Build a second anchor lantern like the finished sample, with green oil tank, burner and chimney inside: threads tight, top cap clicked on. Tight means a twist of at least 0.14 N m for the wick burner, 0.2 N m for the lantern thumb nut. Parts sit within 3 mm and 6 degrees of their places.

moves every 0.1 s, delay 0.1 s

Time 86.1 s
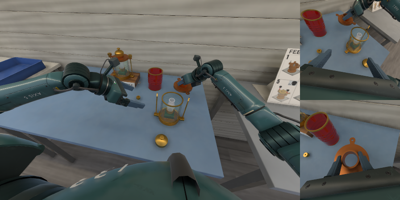C544 R548588379472574562591500541049e593567279 L488571331568564535546499411109e382548284 E513544

R494471482501481501500
R493473482500480501500
R495474482500480500500
R494475482500480500500
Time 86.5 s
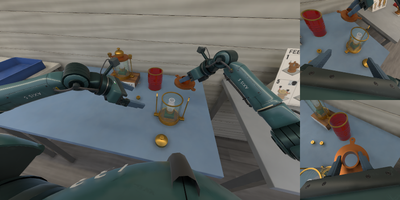C544 R546577371456573552576500565049e598563278 L488571331568564535546499411109e381548284 E513544

R494478481500481501500
R495480481500481501500
R496483480500481501500
R495485480500481501500
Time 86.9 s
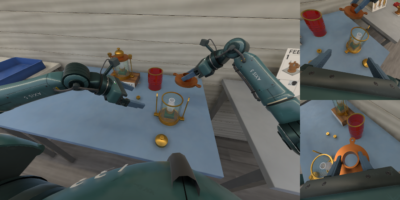C544 R544569363443573537555500584049e600559278 L488571331568564535546499411109e381548284 E513544

R495488479500481501500
R495491478500481500500
R495494478500481500500
R495497477500480500500
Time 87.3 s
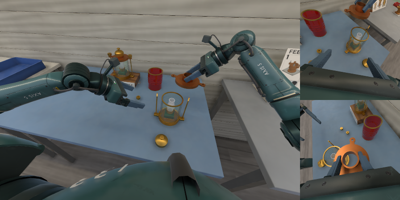C544 R542565354435573520529500596049e600557279 L488571331568564535546499411109e382548284 E513544

R496501477500481501500
R497504478500482501500
R497506479500484500500
R497504484500489500500
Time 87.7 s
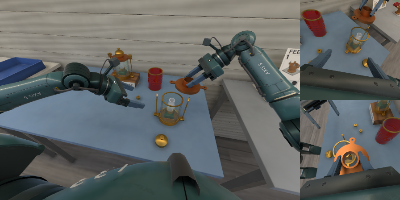C544 R540566345431573502502500600049e600557279 L488571331568564535546499411109e381548284 E513544

R498503490500493500500
hold
R500500499
hold
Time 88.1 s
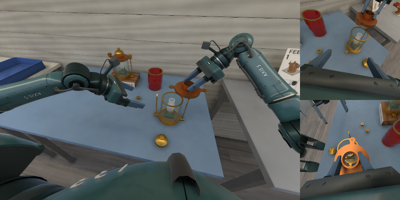C544 R540567341432573496493499600049e600558279 L488571331568564535546499411109e382548284 E513544

hold
R495499499
R488500497
R481501495500501500500
R477501495
